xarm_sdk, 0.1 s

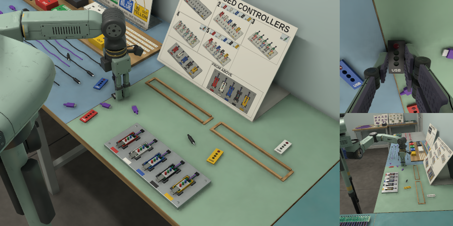R 672 -28 21, 0 0 -100, -59 -80 0, 23. Base. Camera -309 -611 1006, 66 28 -69, 39 -92 0
arm.set_servo_cartesian([671.6, -27.8, 20.7, -180.0, 0.0, -36.5])
arm.set_gripper_position(163)
base.move(0.0, 0.0, 0.0)

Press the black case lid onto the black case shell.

arm.set_servo_cartesian([671.6, -27.8, 31.3, -180.0, 0.1, -36.5])
arm.set_gripper_position(92)
base.move(0.2, 0.0, 0.0)
